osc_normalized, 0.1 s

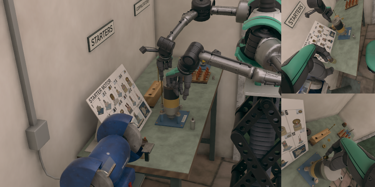R 457 -5 241, 1 0 -100, 35 -94 0, 5, tips 15 32 124, 16 59 125, 6 45 63, -10 43 56, -22 42 51. L 273 371 343, 0 -1 -100, -64 77 -1, 24, tips 15 -27 124, 23 -67 125, 6 -66 125, -10 -41 66, -21 -39 60. Base. Camera 5 1592 956, 30 -85 -44, -95 -31 -5

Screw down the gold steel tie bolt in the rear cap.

[0.002, -0.004, -0.001, 0.004, -0.013, 0.253, 0.86, 0.000, 0.000, 0.000, 0.000, 0.000, 0.000, 0.000, 0.000, 0.000, 0.000, 0.000, 0.000, 0.000, 0.000, 0.000, 0.000, 0.000, 0.000, 0.000, 0.000, 0.000, 0.49, 0.000, 0.000, 0.000, 0.000, 0.000, 0.000, 0.000, 0.000, 0.000, 0.000, 0.000, 0.000, 0.000, 0.000, 0.000, 0.000, 0.000, 0.000]
